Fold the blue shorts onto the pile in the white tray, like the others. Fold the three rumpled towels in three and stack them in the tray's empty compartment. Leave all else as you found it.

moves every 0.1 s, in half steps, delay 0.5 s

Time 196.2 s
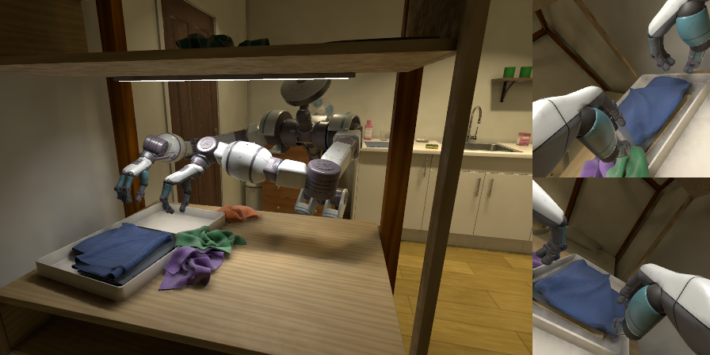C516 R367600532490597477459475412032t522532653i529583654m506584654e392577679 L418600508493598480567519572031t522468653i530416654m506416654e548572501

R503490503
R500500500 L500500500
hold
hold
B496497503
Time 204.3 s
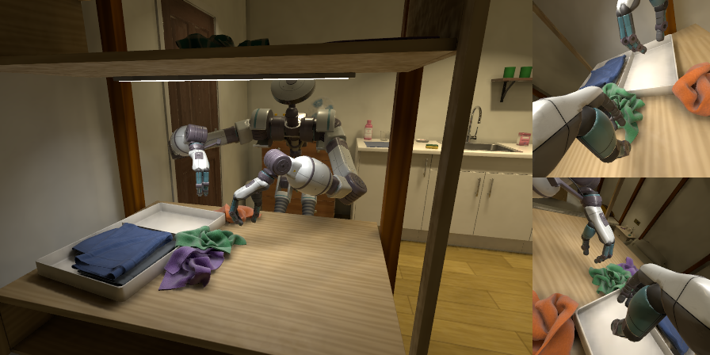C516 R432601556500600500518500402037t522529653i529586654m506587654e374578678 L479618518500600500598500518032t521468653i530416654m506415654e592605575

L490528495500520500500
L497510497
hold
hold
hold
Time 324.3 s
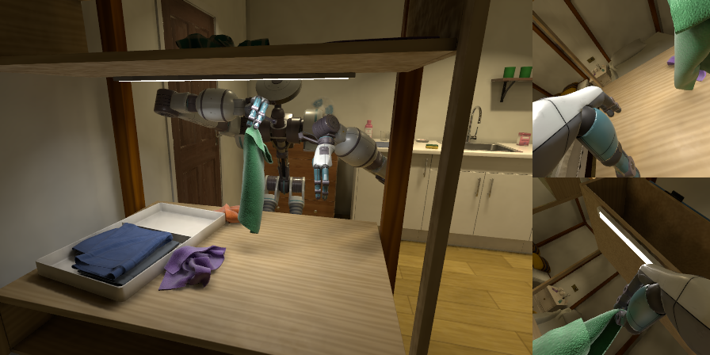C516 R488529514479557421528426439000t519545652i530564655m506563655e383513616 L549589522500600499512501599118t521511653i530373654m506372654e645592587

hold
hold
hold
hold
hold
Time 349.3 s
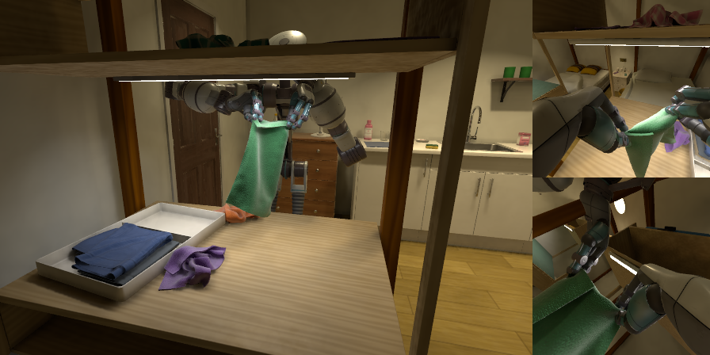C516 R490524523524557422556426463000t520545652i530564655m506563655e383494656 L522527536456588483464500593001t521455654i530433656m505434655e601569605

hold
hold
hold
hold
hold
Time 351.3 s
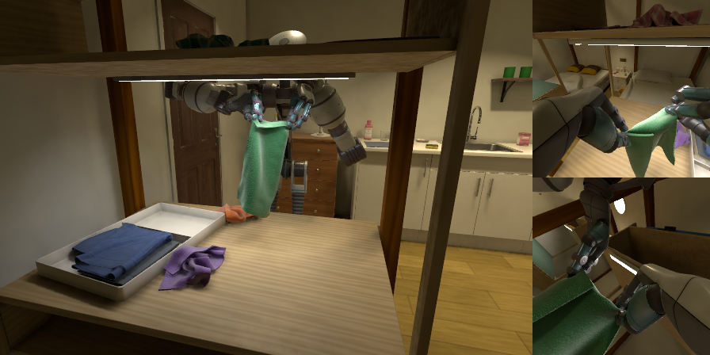C516 R490524523524557422556426463000t520545652i530564655m506563655e383495656 L522527536456588483464500593001t521455654i530433656m505434655e601569605

hold
hold
hold
hold
hold
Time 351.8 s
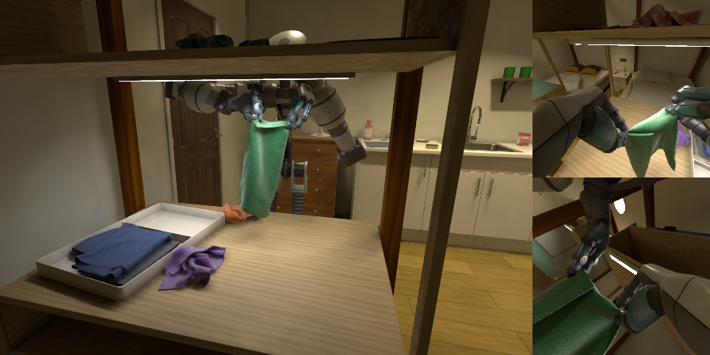C516 R490524523524557422556426463000t520545652i530564655m506563655e383495656 L522527536456588483464500593001t521455654i530433656m505434655e601569605

hold
hold
hold
hold
hold
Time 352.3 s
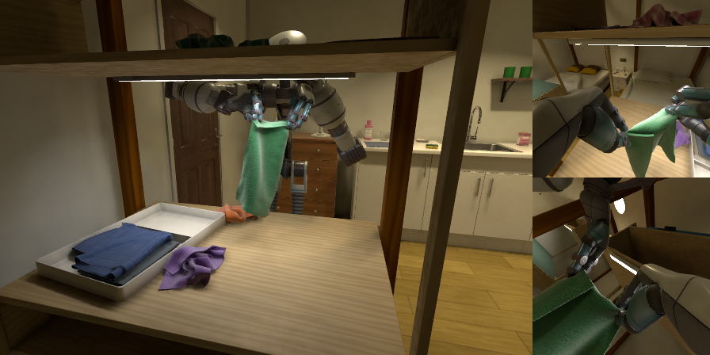C516 R490524523524557422556426463000t520545652i530564655m506563655e383495656 L522527536456588483464500593001t521455654i530433656m505434655e601569605

hold
hold
hold
hold
hold
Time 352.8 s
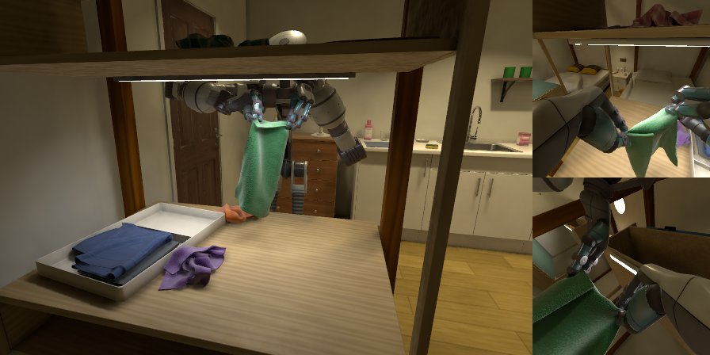C516 R490524523524557422556426463000t520545652i530564655m506563655e383495656 L522527536456588483464500593001t521455654i530433656m505434655e601569605

hold
hold
hold
hold
hold
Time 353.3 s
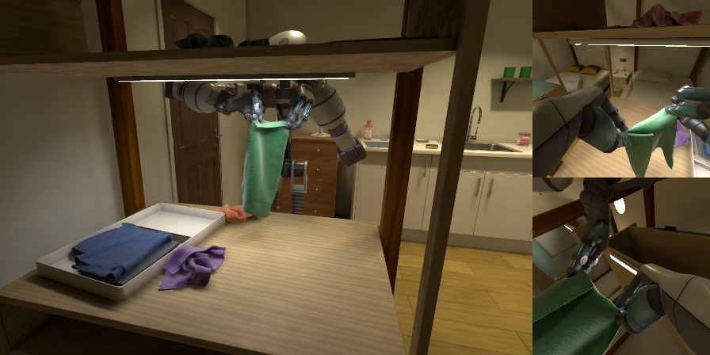C516 R490524523524557422556426463000t520545652i530564655m506563655e383495656 L522527536456588483464500593001t521455654i530433656m505434655e601569605

hold
hold
hold
hold
Lt503474490i499514494m501504496
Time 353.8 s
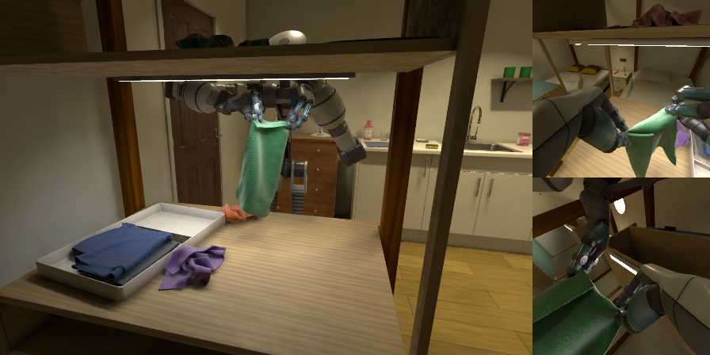C516 R490524523524557422556426463000t520545652i530564655m506563655e383495656 L522527536456588483464500593001t521455654i530433656m505434655e601569605

Lt501501497i500491499m501486499
Lt500523499i500477500m501477499
Lt500528500i500473499m501473500
Lt500525500i500477499
Lt500509500i500490499m500492500
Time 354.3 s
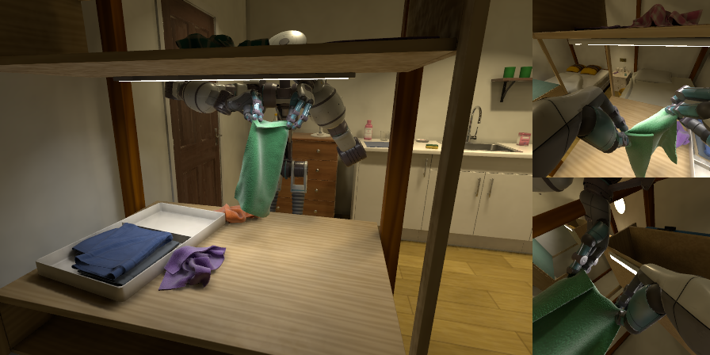C516 R490524523524557422556426463000t520545652i530564655m506563655e383495656 L522527536456588483464500593001t521455654i530433656m505434655e601569605

Lt500501500
Li500501500
hold
hold
hold
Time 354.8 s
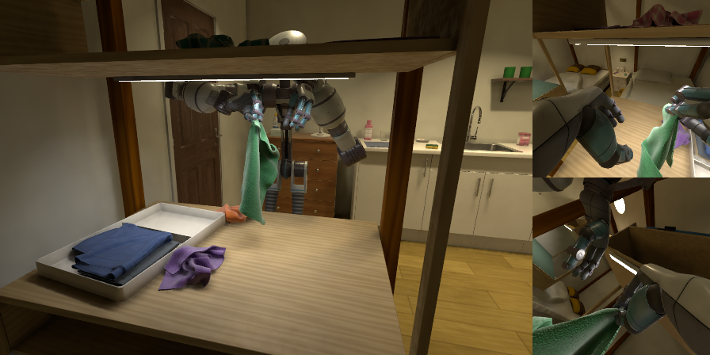C516 R490524523524557422556426463000t520545652i530564655m506563655e383495656 L522527536456588483464500593058t521482653i530403654m506403655e601569605

hold
hold
L517518506497502511500
L535538514492504521500
L546552517490506528500
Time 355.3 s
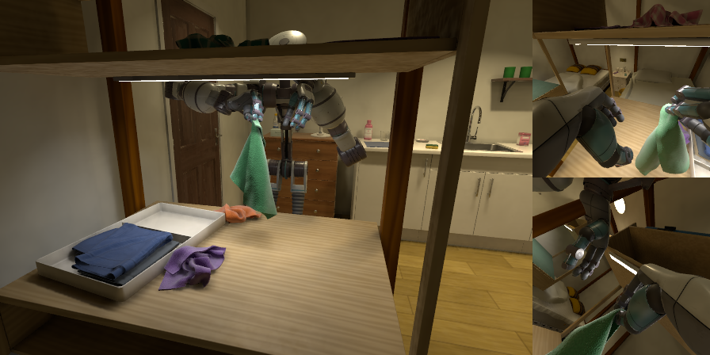C516 R490524523524557422556426463000t520545652i530564655m506563655e383495656 L522527536456588483464500593057t521481653i530404654m506403655e601569605

L543548515489506529500e557578589
L531554510489506529500
L515560508492504529500
L508564506492502529500
L507562505492502529500
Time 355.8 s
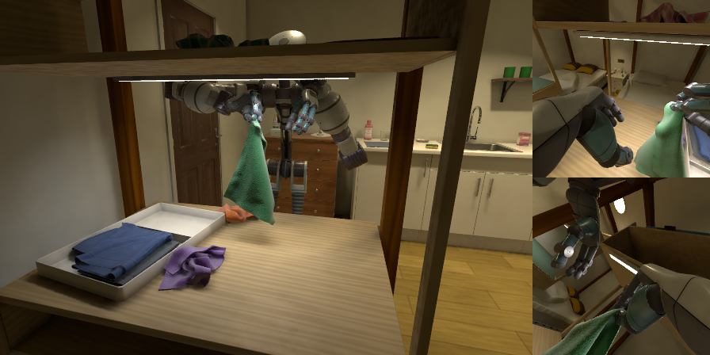C516 R489524523524557422556426463000t520545652i530564655m506563655e383495656 L527533538445581481467500594057t521481653i530404654m506403655e608580615

L508564503492502529500
L510564505492502529500
L510564505490502531500
L510562505490502531500
L507564505492502529500
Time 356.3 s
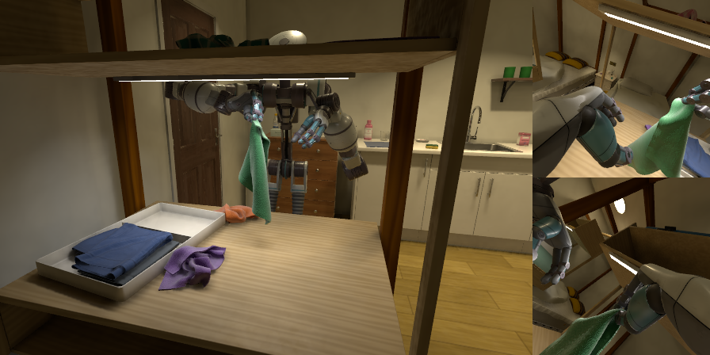C516 R489524523524557422556426463000t520545652i530564655m506563655e383495656 L531547540425562477471499596057t521481653i530404654m506403655e615599639

L506560503492502527500
L504540502494500517500
hold
hold
hold
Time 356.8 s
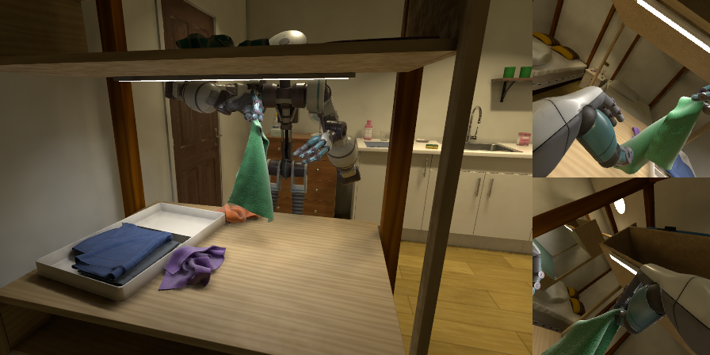C516 R490524523524557422556426463000t520545652i530564655m506563655e383495656 L533562541411539476473499596057t521481653i530404654m506403655e614612664

hold
hold
hold
hold
hold
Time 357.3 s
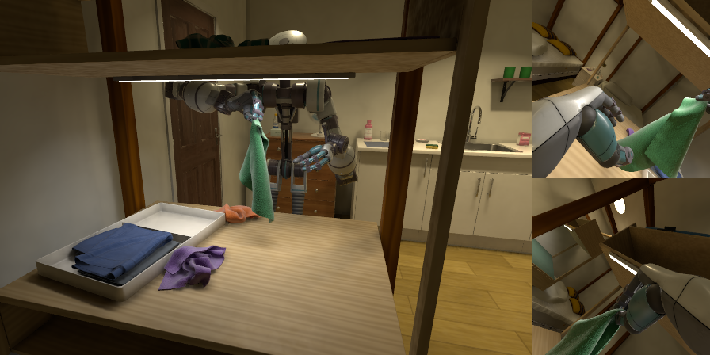C516 R490524523524557422556426463000t520545652i530564655m506563655e383494656 L533567541408531475473500596057t521481653i530404654m506403655e614614670

hold
hold
hold
hold
hold
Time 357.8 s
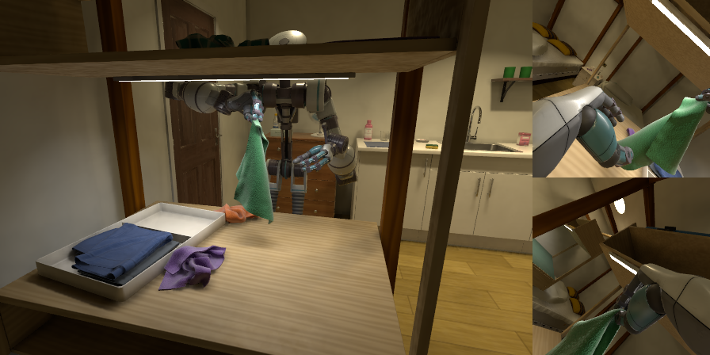C516 R490524523524557422556426463000t520545652i530564655m506563655e383495656 L533567541409531475473500596057t521481653i530404654m506403655e613614670

hold
hold
hold
hold
hold
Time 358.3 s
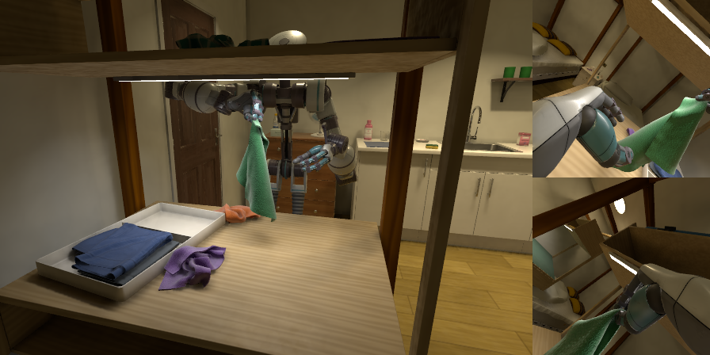C516 R490524523524557422556426463000t520545652i530564655m506563655e383495656 L533567541409531475473500596057t521481653i530404654m506403655e613614670

hold
hold
hold
hold
hold
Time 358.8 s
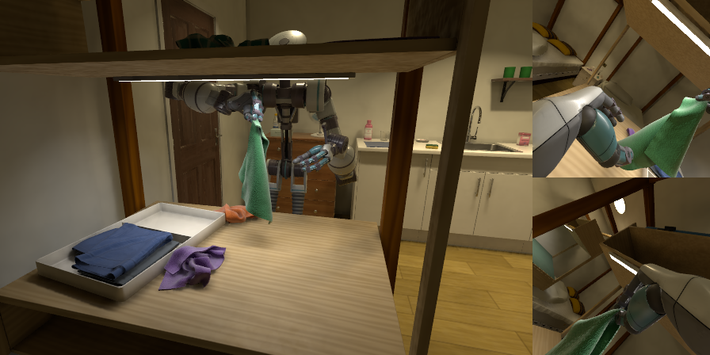C516 R490524523524557422556426463000t520545652i530564655m506563655e383495656 L533567541409531475473500596057t521481653i530404654m506403655e613614670

hold
hold
hold
hold
hold
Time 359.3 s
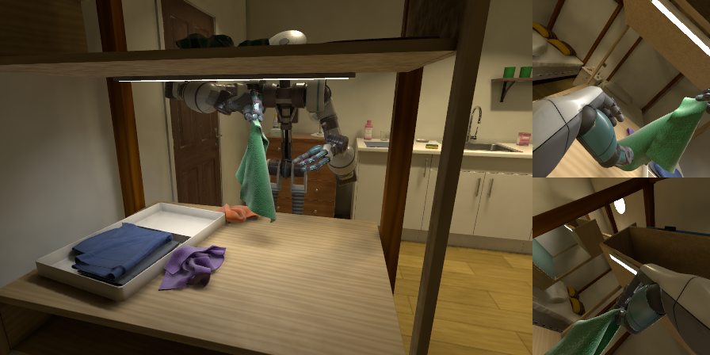C516 R490524523524557422556426463000t520545652i530564655m506563655e383495656 L533567541409531475473500596057t521481653i530404654m506403655e613614670

hold
hold
hold
hold
hold
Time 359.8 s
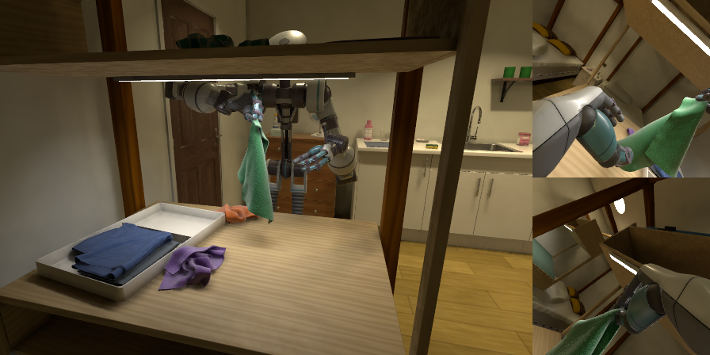C516 R490524523524557422556426463000t520545652i530564655m506563655e383495656 L533567541409531475473500596057t521481653i530404654m506403655e613614670

hold
hold
hold
hold
hold
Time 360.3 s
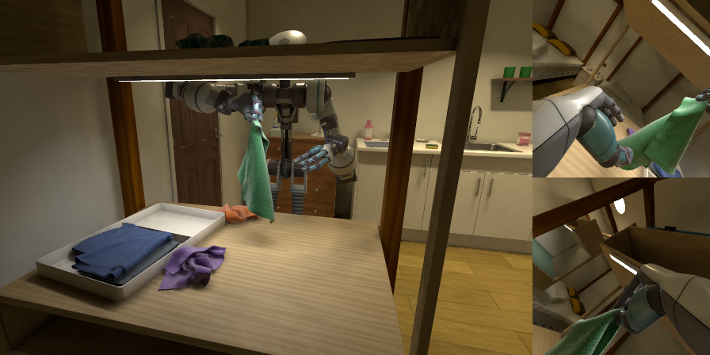C516 R490524523524557422556426463000t520545652i530564655m506563655e383495656 L533567541409531475473500596057t521481653i530404654m506403655e613614670

hold
hold
hold
hold
hold
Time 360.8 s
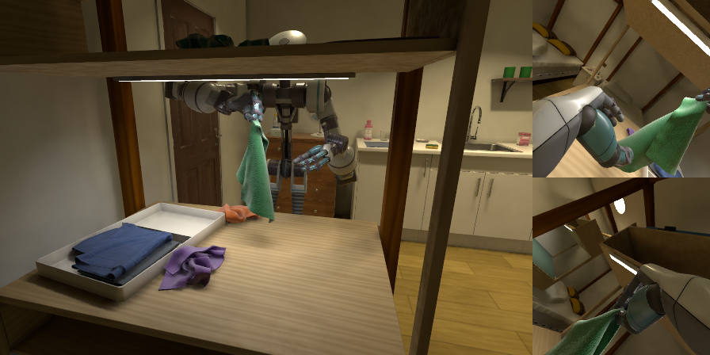C516 R490524523524557422556426463000t520545652i530564655m506563655e383495656 L533567541409531475473500596057t521481653i530404654m506403655e613614670

hold
hold
hold
hold
hold
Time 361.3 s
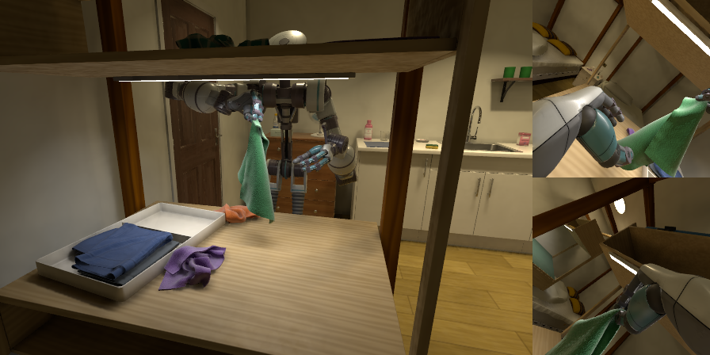C516 R490524523524557422556426463000t520545652i530564655m506563655e383495656 L533567541409531475473500596057t521481653i530404654m506403655e613614670

hold
hold
hold
hold
hold
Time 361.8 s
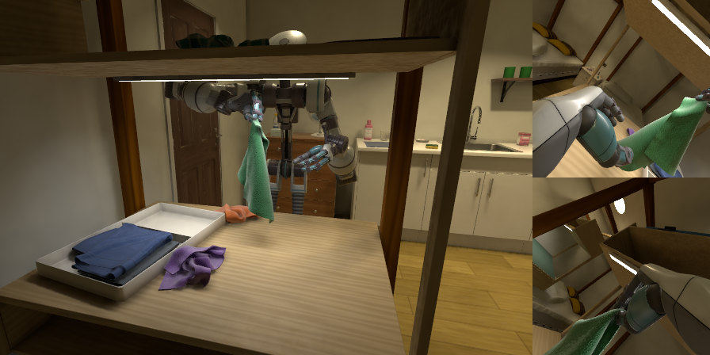C516 R490524523524557422556426463000t520545652i530564655m506563655e383495656 L533567541409531475473500596057t521481653i530404654m506403655e613614670

hold
hold
hold
hold
hold
